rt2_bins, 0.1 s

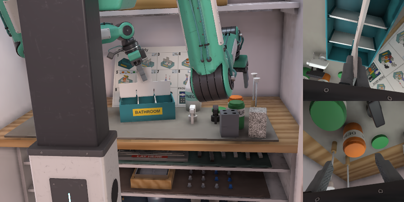R 501 -411 961, 40 -15 -90, 32 95 -1, 80. L 565 -48 975, 8 -34 -94, 97 23 0, 3. Base. Camera -858 -316 1287, 95 16 -28, 15 -99 -5

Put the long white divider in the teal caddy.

0 128 128 128 128 128 128 70 128 128 128 128 128 128 255 128 128 128
